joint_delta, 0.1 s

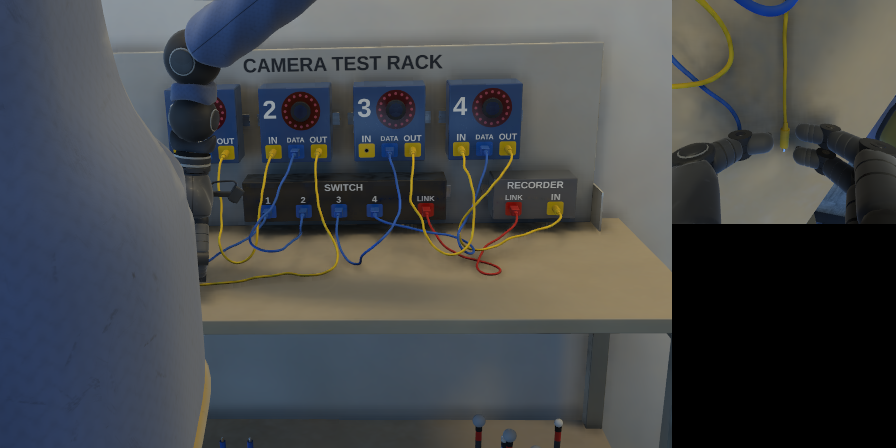R joints 100 27 -127 101 -51 7 -26, 734 -104 824, -5 11 -99, -99 -16 3, 23, tips 0 -23 159, 15 22 160, -15 22 160. Torso joints 749. Camera -501 -284 1294, 95 -5 -30, -6 -100 -3

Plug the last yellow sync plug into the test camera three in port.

R497500498496502500492499t500500500i500500501m500500500
